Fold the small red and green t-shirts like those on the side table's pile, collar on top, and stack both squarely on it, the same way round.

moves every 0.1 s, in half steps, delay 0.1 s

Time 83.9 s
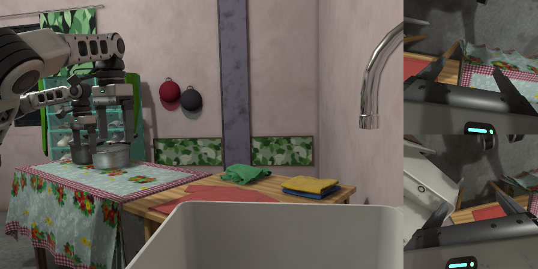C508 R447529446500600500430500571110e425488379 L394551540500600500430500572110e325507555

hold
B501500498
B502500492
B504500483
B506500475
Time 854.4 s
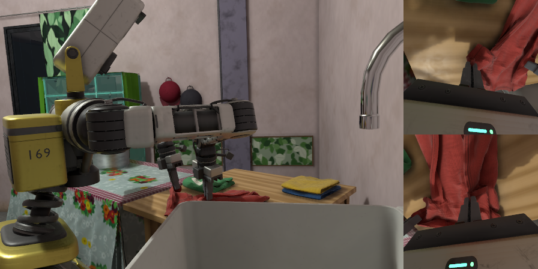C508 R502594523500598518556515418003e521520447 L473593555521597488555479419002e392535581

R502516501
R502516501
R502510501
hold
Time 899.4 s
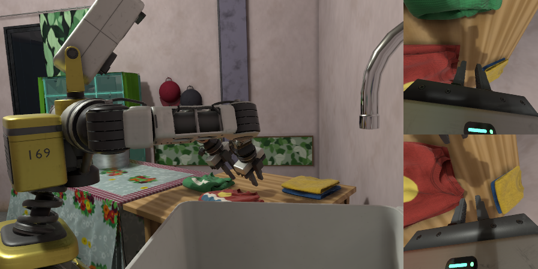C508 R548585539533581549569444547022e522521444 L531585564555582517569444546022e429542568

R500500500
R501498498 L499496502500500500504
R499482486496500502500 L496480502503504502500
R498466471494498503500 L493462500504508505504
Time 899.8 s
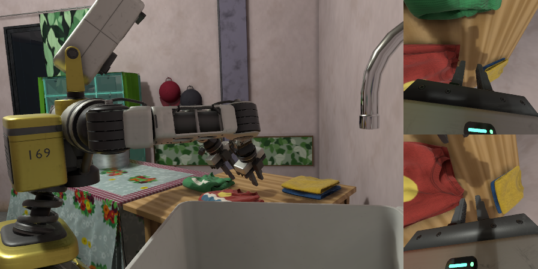C508 R548584539533581548569445547022e522520444 L531584565555582517569444546026e429541568

R498458464493498505500 L489452498504510505500
R498460464493498505500 L489456498506512506503
R494462466493498505500 L491466499507512504500
R491468467494496506500 L492476498507512504504
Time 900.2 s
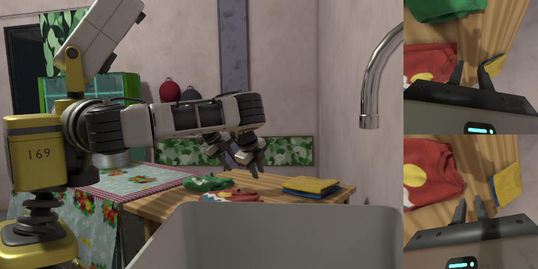C508 R547575531529585544570449551022e524515438 L529574564554583516574445538033e429537570

R489472466494496506500 L494486494508516507500
R489474466493498505500 L494494494510520510505
R487474467494498503500 L496496495513522510500
R485476466494498503500e502474473 L496496495513522510504
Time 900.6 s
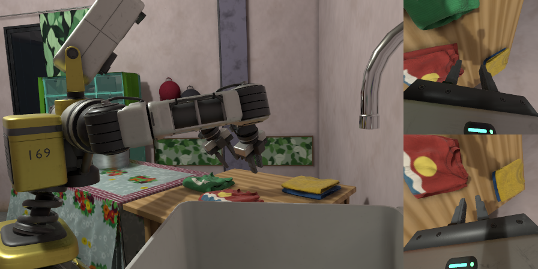C508 R545569524525588541571455554022e526511431 L527572563551585515581447524042e429534570

R488476465493498505500 L497498494513522510500
R488476465493498505500 L497498494513522510504
R485478466494498506500 L495498493510522510500
R483476465494498506500 L495496493510522510504
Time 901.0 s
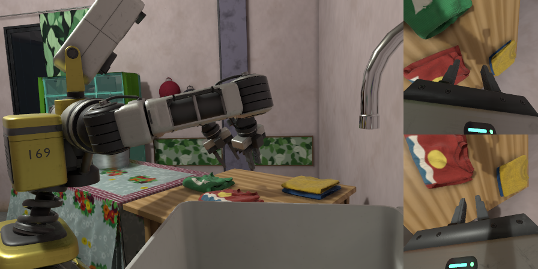C508 R542564517522590537571459558022e526506426 L527571562547587515587451505050e430532570

R483478465493498505500 L497496494513522510500
R483478465494498503500 L500498493513522510505e508480498
R483478465494498503500 L498498492513522510500
R482480464494498506500 L498498492513522510504
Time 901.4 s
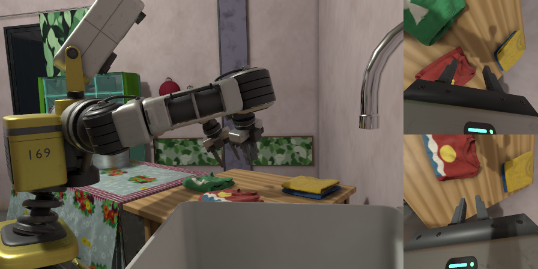C508 R538559509518592533571464560022e526503419 L526571561543589516590459486059e432529569

R481480466494498506500 L499498490513522510500
R479482465493498505500 L501498491510522510504
R479482465493498505500 L501498491510522510500
R477484464493498505500 L499500490513522510504
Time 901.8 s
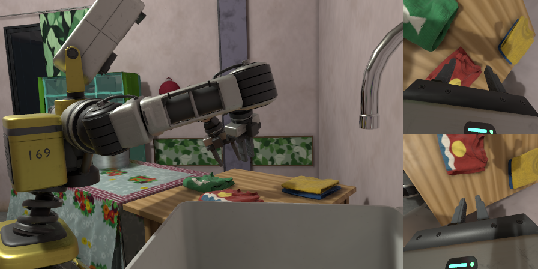C508 R534555501514595529571470563022e525501414 L526570559539590516589467467067e434526568

R478486462494496503500 L499500490513522510500
R477486464495496504500 L502498489513522510505
R475486463494498506500 L503498488513522510500
R474488464493498505500 L503500488511522509504
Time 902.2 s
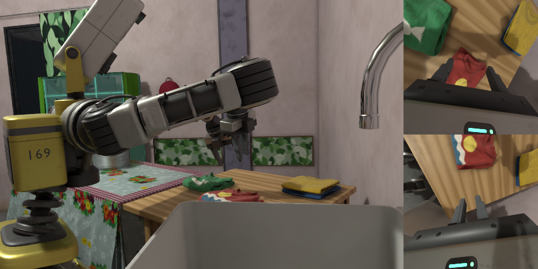C508 R528551493510596526571475566022e525500408 L526570556536591519584478450076e437525567

R474490464493498505500e494488478 L503500488511522509500
R473492463493498505500 L504498489513522510504
R471494462494498503500 L505498487513522510500
R468494463493498505500 L505500487512522511504
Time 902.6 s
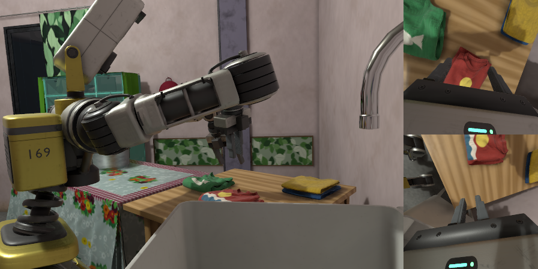C508 R522549484507598520570481568022e523498401 L527570553532592522574490433084e440522564

R468496463494498506500 L505500484512522511500
R469498466495498504500 L506500485511520509500
R481498480496498502500 L503500490507514504500
R494500494
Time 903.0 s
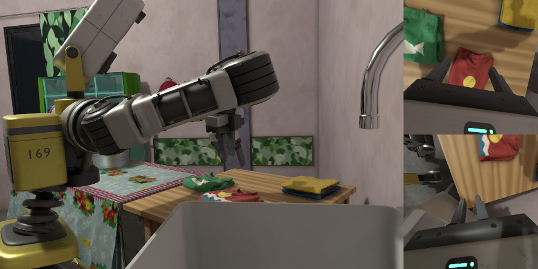C508 R516548478504598517570485570022e522498397 L528570550530592525564500423088e443521561

R500500500 L500500500
hold
R500500500
Re505518503
Re511538504
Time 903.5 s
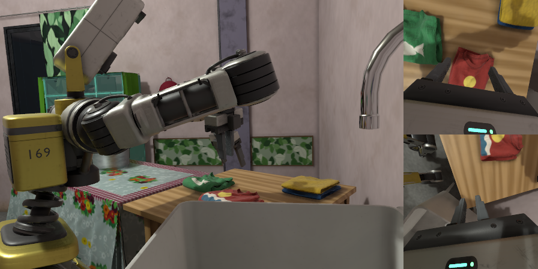C508 R516548478503599516570486570022e522498397 L528570550530592525563500423088e443521561

Re513548505
Re511546509
Re510548510
Re510554515
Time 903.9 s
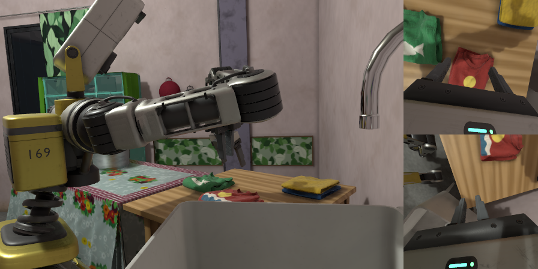C508 R516548478503599516570486570022e524507398 L528570550530592525563500423088e443521561

Re508554514
Re506550517
Re504550521 Le501502498
Re502552524
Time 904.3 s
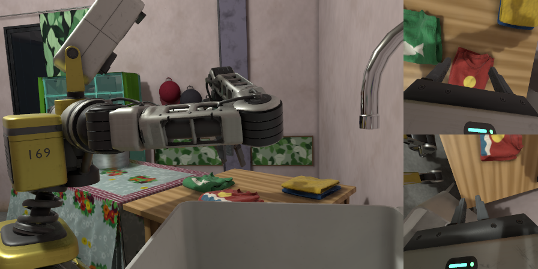C508 R516548478503599517570486570022e526518401 L528570550530592525564500423088e443521561

Re500554523
Re499548522 L500502500
hold
hold
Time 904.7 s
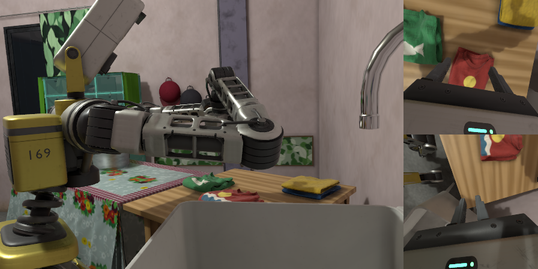C508 R516548478503599517570486570022e526529406 L528570550530592525564500423088e443522561

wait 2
L499500502
B500500499
R501500498 L499500502 B500500497
R500500496500502500500 L499500502500498500500 B500500496
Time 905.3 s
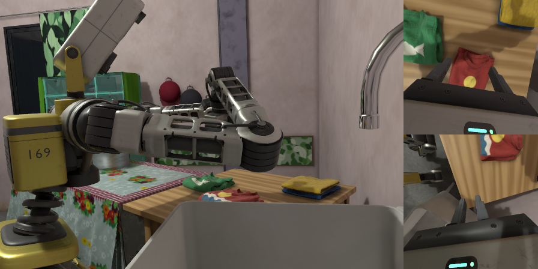C508 R516548477503599516570486570022e526529407 L528570551530592525563500423088e443522561

R500500496 L496500502 B500500496
L494500506 B500500496
R501500498 L493500508500498500500 B500500495
L495500509 B500500493
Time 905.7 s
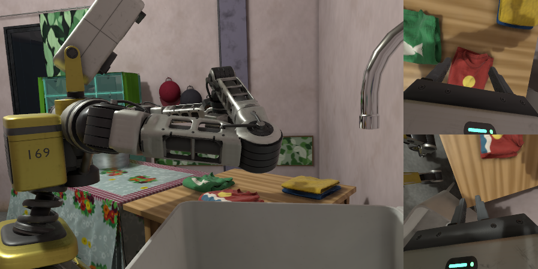C508 R516548476504599516571486569022e526529405 L528570550530592525563500422088e444522561

R500500496 L493500508500498500500 B500500492
R500500496500502500500 L492500509500498500500 B500500492
L491500511500496500500 B500500492
L490500513 B500500491
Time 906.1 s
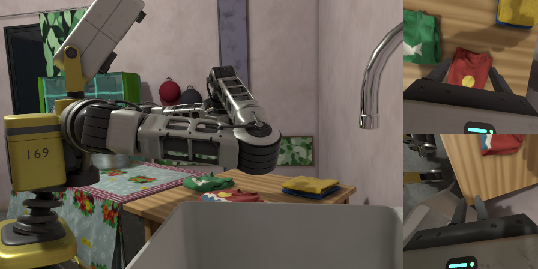C508 R517548472504599516573486567022e524529401 L529570549530592525563500422088e445522562

R501500498 L488500514500496500500 B500500489
R500500496 L487500515e489492512 B500500488
L487500515500496500500 B500500488
L486500520500496500500 B500500488
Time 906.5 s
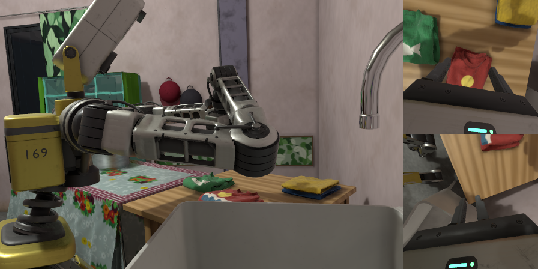C508 R517548469505599516576486564022e522529397 L529570548530592524562500422088e446522563

R501500498500502500500 L484500521499496502500 B500500487
L484500521500494500500 B500500486
R499500497 L482500520500494500500 B500500485
R499500497 L480500523500494500500 B500500485
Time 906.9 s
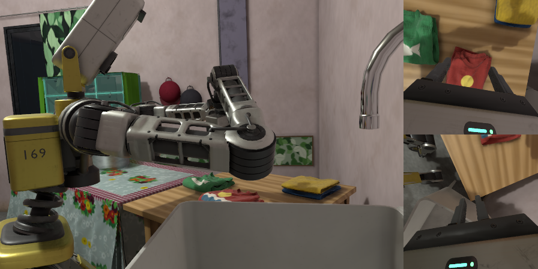C508 R518548464505599516579486560022e520530393 L530570548530592524562500422088e447521565

L482500524500494500500 B500500484
R501500498 L481500526500494500500 B500500484
L479500525500494500500 B500500483
R499500497 L478500526500494500500 B500500482
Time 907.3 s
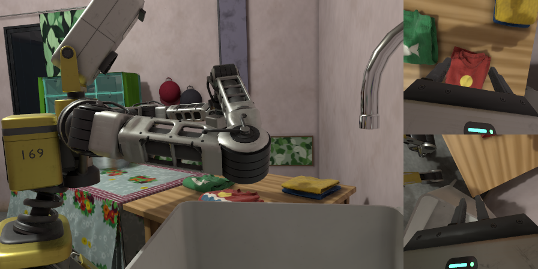C508 R518548459506599516581486557022e517530387 L530570547531592524562500421088e449521566

R499500497500502500500 L478500526500494500500 B500500481
R499500497 L477500528500492500500 B500500481
R501500498 L476500530502492501500 B500500481
R501500498 L475500532502492501500 B500500480
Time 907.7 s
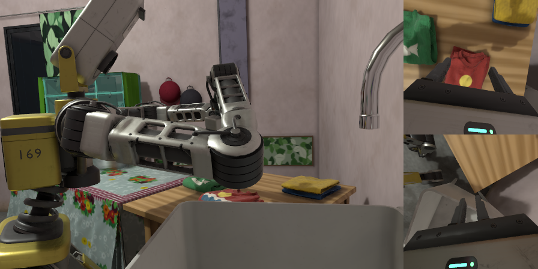C508 R518548452507599515585486551022e512530381 L530570547531592524561500421088e450522568

L475500532499492502500 B500500479
R499500497 L474500533499492502500 B500500479
L474500533500492500500 B500500479
L474500533500492500500 B500500478
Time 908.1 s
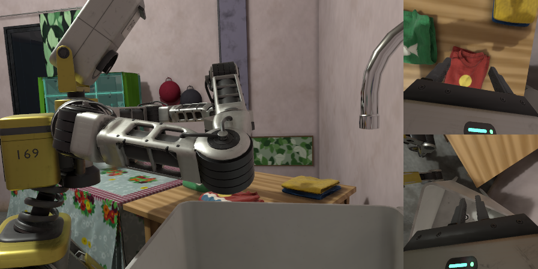C508 R518548445508599515588486546022e507530374 L531570547530592524561501421088e452522570

L471500534500492500500 B500500478
R501500498500502500500 L471502534500492500500 B500500477
R499500497 L472502537500490500500 B500500477
L472500537500490500500 B500500477
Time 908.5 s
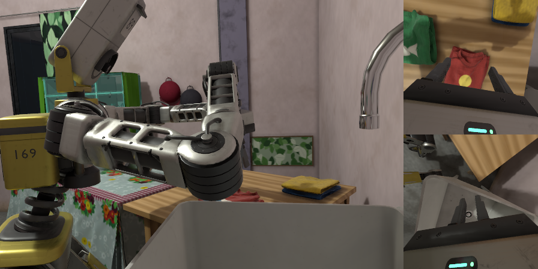C508 R517548438509599514591486539022e502530368 L531570546531592524561500421088e454522572

L469498538500490500500e466494522 B500500477
L469500538500492500500e466490522 B500500476
R499500497 L469500538500492500500 B500500475
L469500538500490500500 B500500475
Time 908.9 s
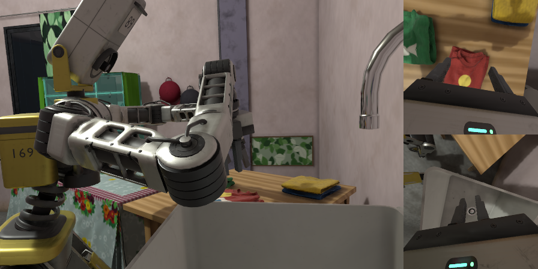C508 R515548430510599514594486532022e495529361 L531570546531592524561500421088e455521574

L468500539500490500500 B500500475
L467500541500490500500 B500500475
L467500541500490500500 B500500475
L467500541499490502500 B500500475
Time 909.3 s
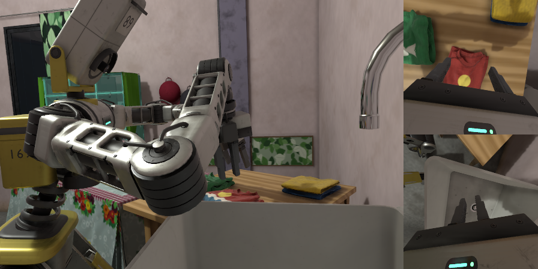C508 R513548422511599513596486525022e487530355 L531570546531592524561500420088e456521576

L467500541499490502500 B500500475
L467500541500490500500 B500500475
L467500541502490501500 B500500475
L467500541502490501500 B500500475
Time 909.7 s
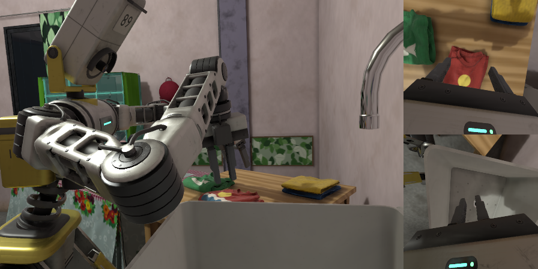C508 R510548414512599512597486518022e480530349 L531570546531592523560500420088e457521577

L467500541500490500500 B500500474
L467500541500490500500 B500500474
L467500541500490500500 B500500475
L467502541500490500500 B500500475
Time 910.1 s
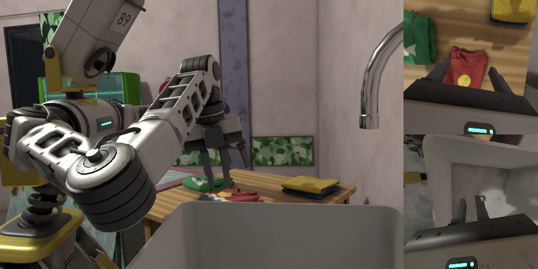C508 R506548407513599511599486510022e471530344 L531570545531592524560500420088e458521578

L467502541500490500500 B500500475
L467500541500490500500 B500500475
L467500541500490500500 B500500475
L467500541500488500500 B500500475
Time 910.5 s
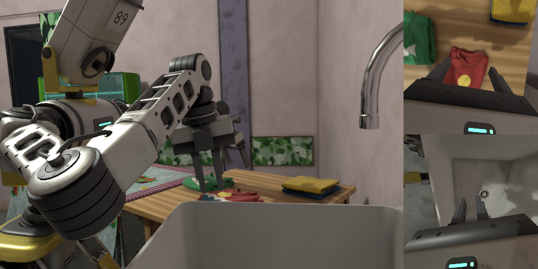C508 R502548400514599510599486503022e463530340 L531570546531592524560500420088e458520578

L468500539500490500500 B500500476
L467500541499490502500 B500500476
L467500541499490502500 B500500476
L470500540500490500500 B500500476
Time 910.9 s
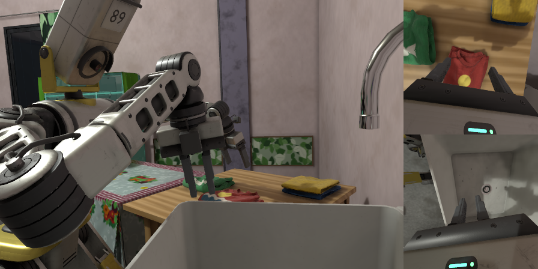C508 R498548393514599509599486495022e454530337 L531570546531592523561500420088e458519578

R502500501 L471500539502490501500 B500500477
L469500538502490501500 B500500477
L469500538500490500500 B500500478
L469500538500492500500 B500500478
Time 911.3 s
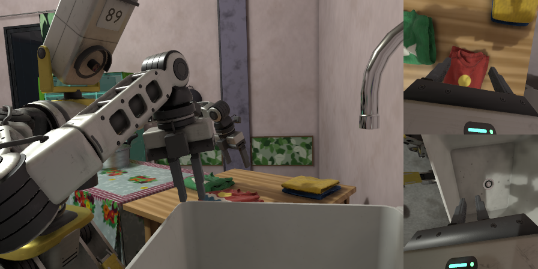C508 R493548386515599508598486487022e443530334 L531570546530592524561501421088e457518577

R501500503 L469500538500492500500 B500500478
L472500537500492500500 B500500478
L473500535500492500500 B500500479
R502500501 L471500534500490500500 B500500480
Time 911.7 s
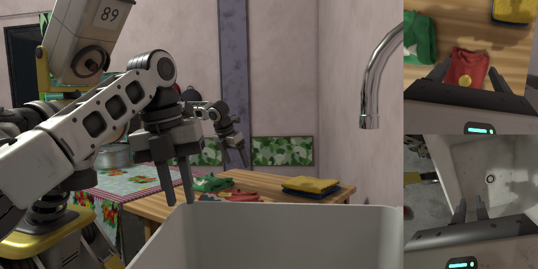C508 R489548382515599507597486482022e438530332 L531570546531592524561500420088e456517577

R502500501500498500500 L471500534500490500500e462500506 B500500481
R502500501 L474500533500492500500e459504507 B500500481
L475500532500492500500 B500500481
R502500501 L476500530500492500500 B500500481
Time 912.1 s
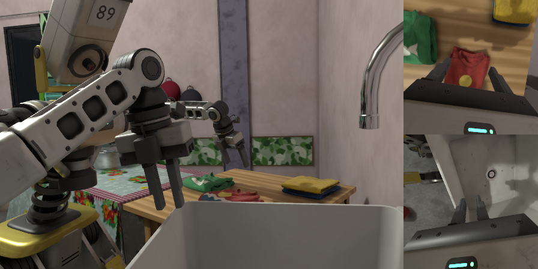C508 R485548378516599506596486477022e430529331 L531570547531592524561500421088e455517575

L476500530500492500500 B500500482
R501500503 L476500530500494500500 B500500483
R501500503 L476500530500494500500 B500500484
L477500528500492500500 B500500485
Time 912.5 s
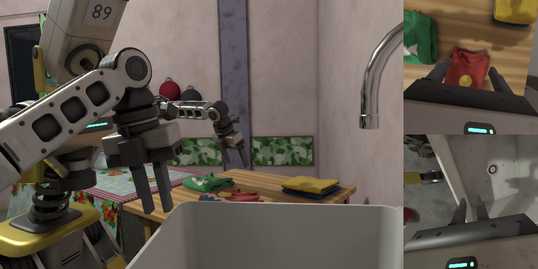C508 R481548374516599505595486471022e424529330 L531570547531592524561500421088e454516574

R502500501500498500500 L478500526500492500500 B500500485
R503500502 L479500525502494501500e471504502 B500500485
L481500526502494501500 B500500486
R502500501 L482500524500494500500 B500500487
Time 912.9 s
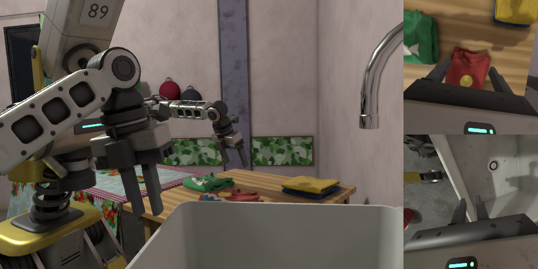C508 R477548371516599504594486468022e419529330 L530570547530592524562500421088e452515572

R502500501 L481500521500494500500 B500500488
L481500521500494500500 B500500489
R502500501 L484500521 B500500489
L485500519499496502500 B500500490
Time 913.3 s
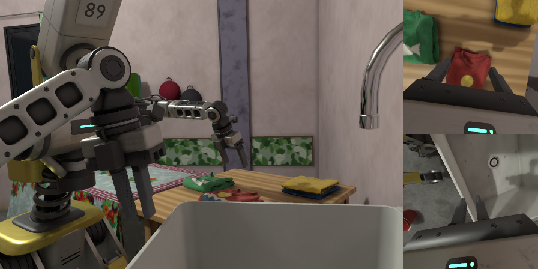C508 R474548369516599504592486464022e414529330 L529570548530592525562500422088e450515571

R502500501500498500500 L486500517499496502500 B500500491
R503500502 L487500518500496500500 B500500491
L488500516500496500500 B500500492
R502500501 L490500513500496500500 B500500493
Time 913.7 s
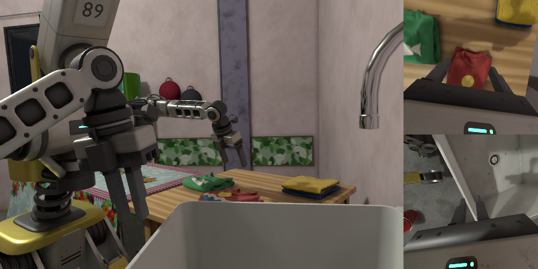C508 R472548368516599504592486463022e411529330 L529570549530592524562500422088e449514570

R503500502 L490500513500496500500 B500500494
L491500511e487504499 B500500495
R501500503 L492500509500498500500e486510501 B500500496
R501500503500498500500 L492500509e489502498 B500500496
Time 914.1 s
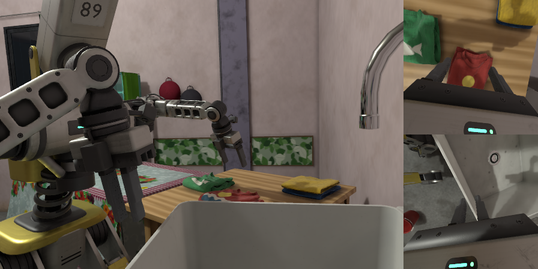C508 R471548367517599503591486461022e410530330 L529570549530592524563500422088e448514569

R503500502 L493500508500498500500e491498499 B500500497
L494500506 B500500498
R502500501 L495500504500498500500
R501502503 L495502504
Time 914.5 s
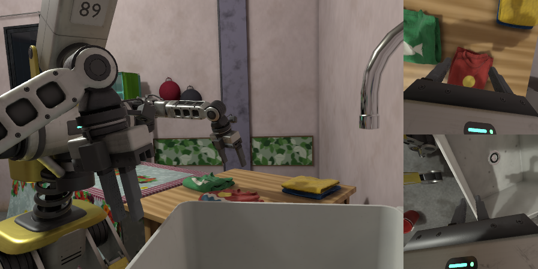C508 R471548367517599503591486461022e409529330 L528569550530592524563500422088e447515569

R503500502 L498500503
hold
hold
L501502498
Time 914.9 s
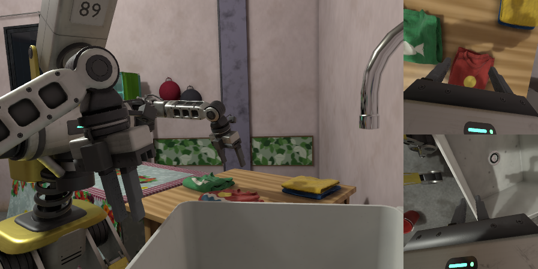C508 R471548367517599503591486461022e410529331 L528570550529592525564500423088e447515568

L502516489499502502500
L504532481499504502500
L505540480499506502500
L505540480497506501500
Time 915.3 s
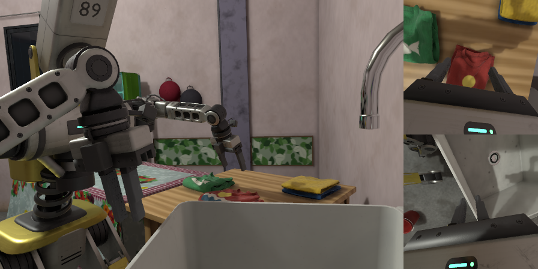C508 R471548367517599503591486461022e410529331 L528575547529593523562501421088e449515569

L503538483496504502500e519508499
L504536486498504503500e518510501
L503536490499506502500
L501536491499506502500
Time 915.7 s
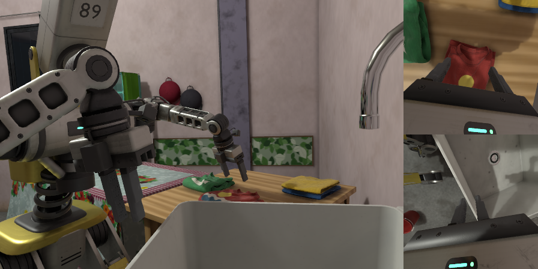C508 R471548367517599503591486461022e410530331 L529583544528594521559500419088e452516569

L499536495
L499536497
L499534497
L499534497e508506502
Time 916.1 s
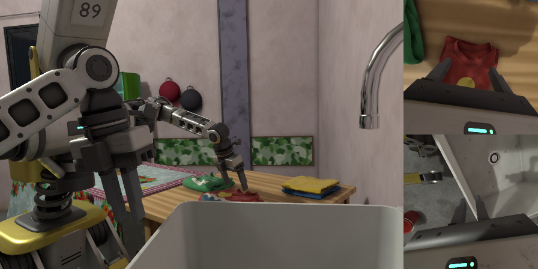C508 R471548367517599503591486461022e410530331 L529591543528594520557501418088e456516569

L500534500e509512501
L500530500
L501518498
hold
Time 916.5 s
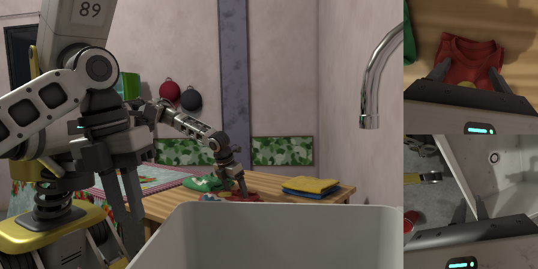C508 R471548367517599503591486461022e410529331 L529597543528594520557500418088e458518569

hold
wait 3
L499502502
hold
hold
